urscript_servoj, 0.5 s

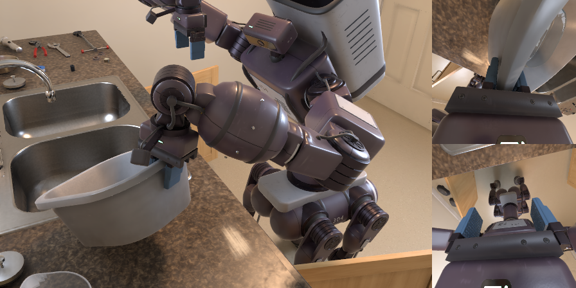R joints 152 57 -71 110 -53 100 -87, 530 -17 282, 0 0 -100, 0 -100 0, 94. L joints 108 82 -41 80 89 -110 57, 770 417 210, 14 -3 -99, 52 -85 10, 23. Torso joints 93. Camera 963 1016 671, -38 -76 -53, -90 44 0
servoj([2.6545, 0.9879, -1.2404, 1.9265, -0.9301, 1.7423, -1.5265]) # right
rq_move(0) # right
servoj([1.8931, 1.4278, -0.7218, 1.3977, 1.5584, -1.9175, 0.9905]) # left
rq_move(192) # left
set_torso([0.093])

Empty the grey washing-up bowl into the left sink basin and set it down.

servoj([2.6521, 0.9890, -1.2405, 1.9282, -0.9302, 1.7402, -1.5272]) # right
servoj([2.1157, 1.1509, -0.8919, 1.1020, 1.4785, -1.8845, 0.6899]) # left
rq_move(254) # left
